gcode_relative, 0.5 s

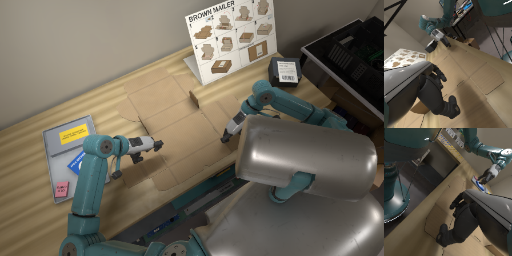R 389 -151 28, 0 0 -100, 1 100 0, 29, tips 16 17 107, 16 77 107, 6 44 74. L 481 163 70, 0 -8 -100, 0 100 -8, 28, tips 16 -17 107, 16 -77 108, 6 -44 74. Base. Camera 81 218 913, 42 -25 -87, -53 -85 -1

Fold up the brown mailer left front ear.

T1 G91 G1 X0.0 Y0.0 Z0.0 A0.0 B0.0 C0.0 S28.8
T2 G91 G1 X-78.6 Y11.8 Z-27.3 A0.0 B0.0 C0.0 S28.2
